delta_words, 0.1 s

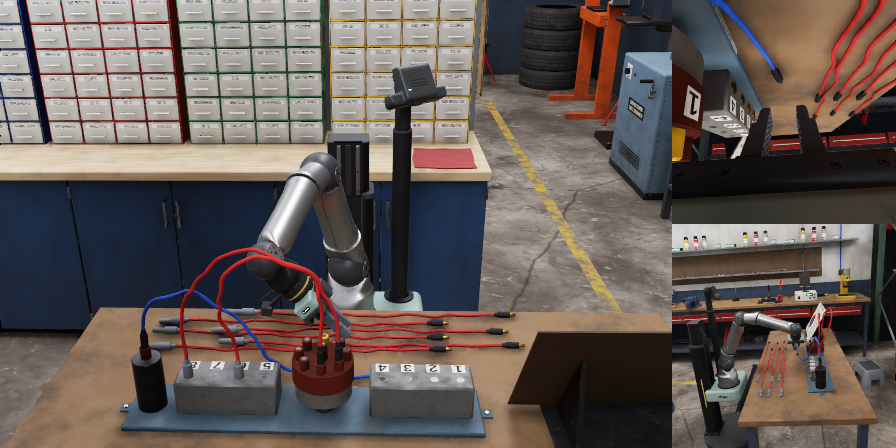R 5 800 1270, 70 71 -1, 1 0 100, 25. Base. Camera 917, -1 41 91, 100 2 0

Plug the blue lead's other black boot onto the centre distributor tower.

R right 15 down 15 near 2 cw 1 B500500500
